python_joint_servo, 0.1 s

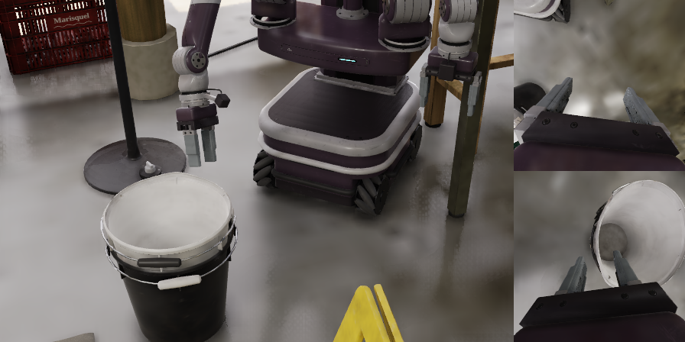R joints -4 44 19 76 33 25 68, 603 -98 367, 32 25 -91, 95 -8 31, 50. L joints 34 15 6 117 0 42 -34, 340 381 483, 0 0 -100, 0 100 0, 94. Torso joints 173. Camera 1772 698 1254, -73 -41 -55, -47 88 -4
right.servo_j([-0.072, 0.771, 0.327, 1.319, 0.571, 0.436, 1.192])
right.gripper.move(0.050)
left.servo_j([0.600, 0.265, 0.107, 2.038, -0.004, 0.728, -0.598])
left.gripper.move(0.094)
torso.move(0.173)

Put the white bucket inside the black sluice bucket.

right.servo_j([-0.063, 0.687, 0.289, 1.369, 0.496, 0.508, 1.269])
